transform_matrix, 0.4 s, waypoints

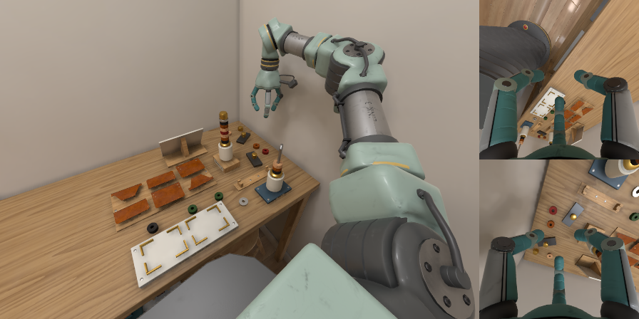R 535 -540 231, 0 -1 -100, 21 98 -2, 55, tips 0 -35 146, 31 18 146, -31 18 147. L 278 281 302, 0 0 -100, 50 87 0, 55, tips 0 36 146, 31 -18 146, -31 -17 146. Base. Head -39 42. Camera 90 -53 556, 58 -47 -67, -63 -78 0
right matrix: -0.978 0.208 -0.004 0.535 0.208 0.978 -0.014 -0.540 0.001 -0.015 -1.000 0.231; gripper: 0.055; thumb: 0.000 -0.035 0.146; index: 0.031 0.018 0.146; middle: -0.031 0.018 0.147
left matrix: -0.867 0.498 -0.002 0.278 0.498 0.867 0.003 0.281 0.003 0.002 -1.000 0.302; gripper: 0.055; thumb: 0.000 0.036 0.146; index: 0.031 -0.018 0.146; middle: -0.031 -0.017 0.146
base: 0.000 0.000 0.000
head: -0.676 0.729

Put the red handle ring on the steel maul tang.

right matrix: -0.721 0.693 -0.002 0.535 0.693 0.721 -0.018 -0.564 -0.011 -0.014 -1.000 0.087; gripper: 0.056; thumb: 0.000 -0.036 0.146; index: 0.032 0.018 0.146; middle: -0.031 0.018 0.146
left matrix: -0.867 0.497 -0.001 0.278 0.497 0.867 0.003 0.281 0.003 0.002 -1.000 0.302
